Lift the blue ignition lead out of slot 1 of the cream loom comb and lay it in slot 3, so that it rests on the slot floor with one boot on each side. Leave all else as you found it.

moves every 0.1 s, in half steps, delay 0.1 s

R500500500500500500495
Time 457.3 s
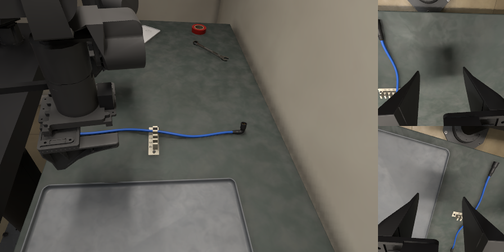C546 R454585316500600501481499598075 L444595391501600500482500598075

R511502512500500498500
R529504533501502496488
R553506556500504492500
R573508575501504485492
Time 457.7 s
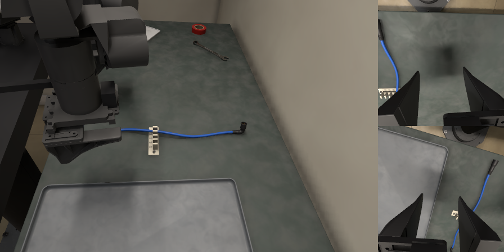C546 R456586319501600501482499598061 L444595391501600500482500598075

R581512587501504484500
R585516595503506483492
R587524596503506483500
R589532594503506483492
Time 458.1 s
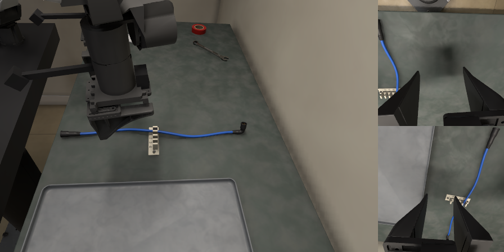C546 R471588335511599502485499599045 L444595391501600500482500598075

R588540588501506485500
R585546584501506485493
R580556579501506485500
R573566575501506484500
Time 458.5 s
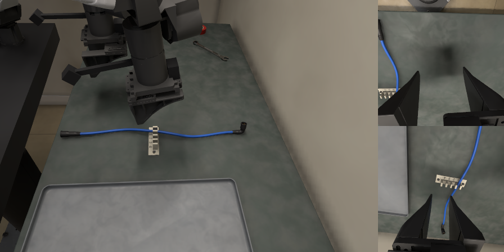C546 R483593347519598503487500599030 L444595391501600500482500598075

R563578567501506484500
R553588558501504485500
R540584545501504487500
R529570531
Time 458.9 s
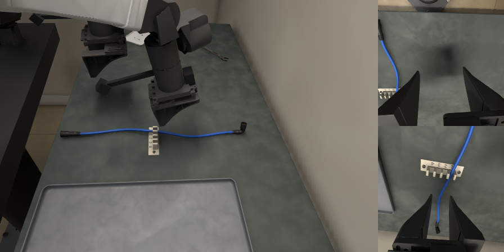C546 R493606357527596503490500599030 L444595391501600500482500598075

R518548519501504494500
R508532509
hold
hold
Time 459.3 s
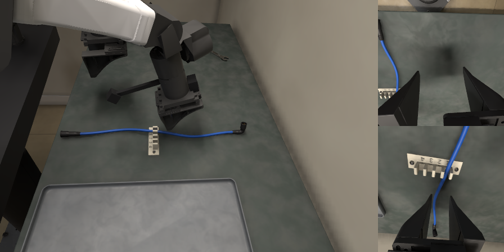C546 R497611361532595504491499600030 L444595391501600500482500598075

R493522497
R493538495496504503500
R494556493496508503500
R496564493496508503500
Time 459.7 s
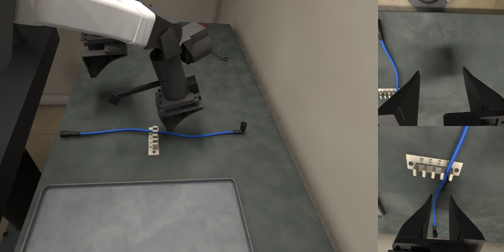C546 R497613360531595504492499600030 L444595391501600500482500598075

R496560493498508500500
R497550495498508500500
R495540495
R495530495
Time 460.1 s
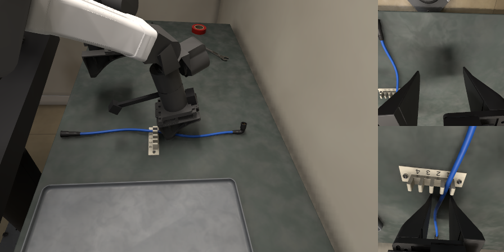C546 R497621360532595502496499600030 L444595391501600500482500598075

R494524493
R494524493496504503470
hold
hold
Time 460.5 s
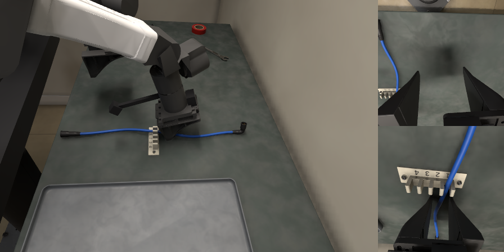C546 R497621360532595502497499600007 L444595391501600500482500598075

hold
hold
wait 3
R494506491
R496488491
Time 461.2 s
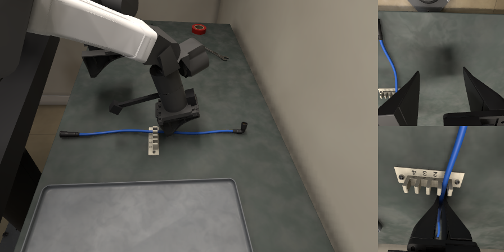C546 R497621361532595503497498600006 L444595391501600500482500598075

R500468488
R503454485496500503500
R507452474
R509456463
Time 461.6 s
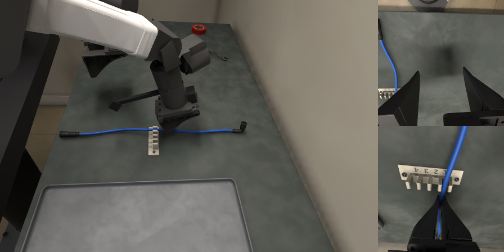C546 R497618360531595502498499600006 L444595391501600500482500598075

R510464461
R512476469
R504484481
R502490489
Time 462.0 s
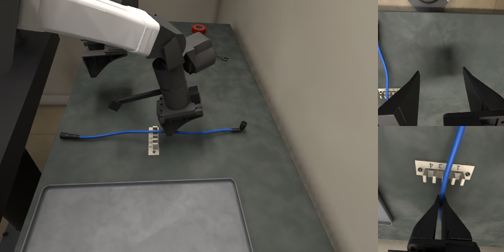C546 R498615354530595500498500600006 L444595391501600500482500598075

hold
hold
hold
hold
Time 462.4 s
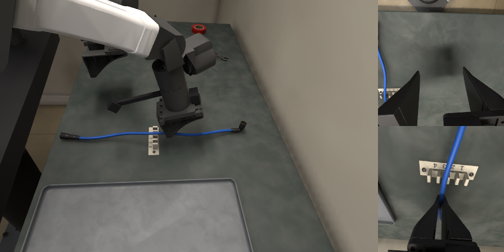C546 R498615354530595500498500600006 L444595391501600500482500598075

hold
R501504496
R499520494
R499532494
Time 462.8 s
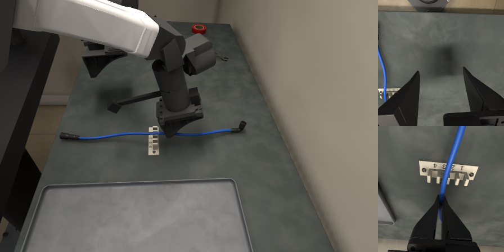C546 R498616353530595500498500600006 L444595391501600500482500598075

R499536494
R499532496
R499528496
R499520496
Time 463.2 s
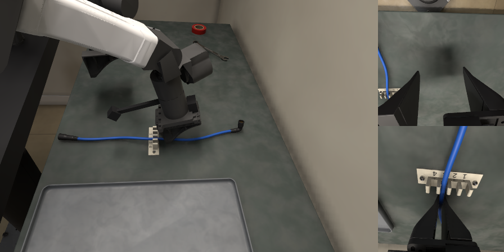C546 R497621353531595501498500600006 L444595391501600500482500598075

hold
hold
R497518496498500500524
hold
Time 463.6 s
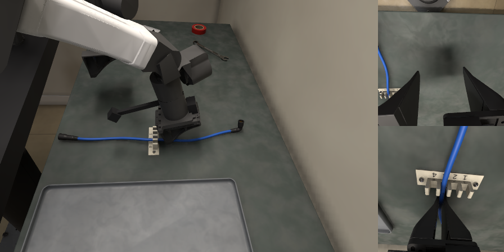C546 R497621353532595501498500600008 L444595391501600500482500598075

R498518498
hold
R498506509504498501511
R498482511
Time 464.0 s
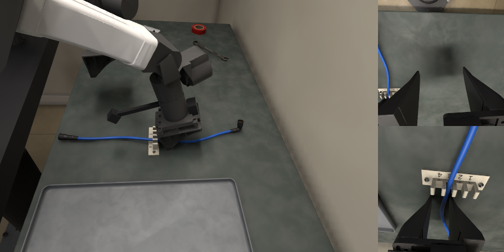C546 R498621351532595498498502600039 L444595391501600500482500598075

R495450515504498501518
R491414514
R489380515505500497517
R485362515
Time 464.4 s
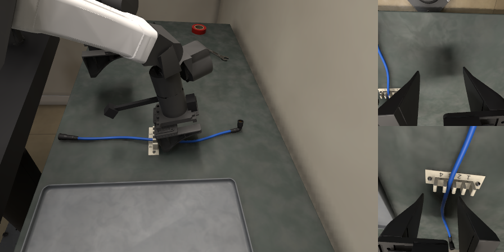C546 R495613352529596498498503600075 L444595391501600500482500598075

R480368514
R475394509
R477430505
R484460503
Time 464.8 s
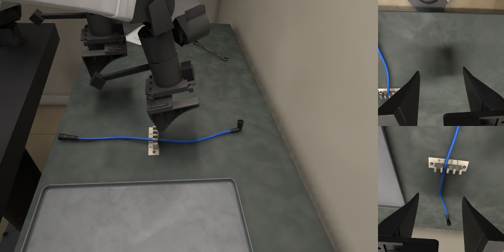C546 R492597353531595499498501600075 L444595391501600500482500598075

hold
R499480504
hold
R499480506
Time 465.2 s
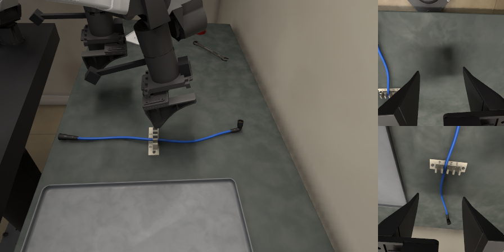C546 R491596352530595499498501600075 L444595391501600500482500598075

hold
hold
hold
hold
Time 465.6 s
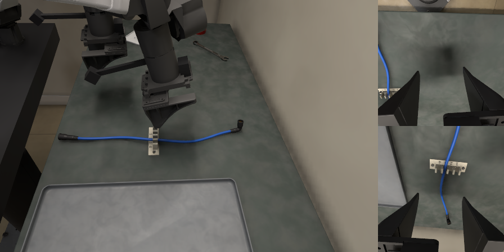C546 R491596353530595499498502600075 L444595391501600500482500598075

hold
hold
hold
hold
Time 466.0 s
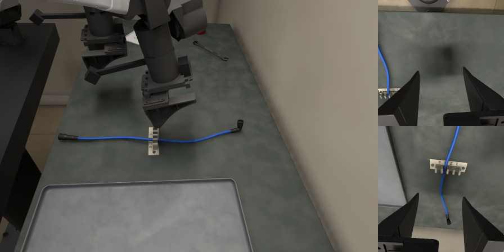C546 R491596353530595499498502600075 L444595391501600500482500598075

done
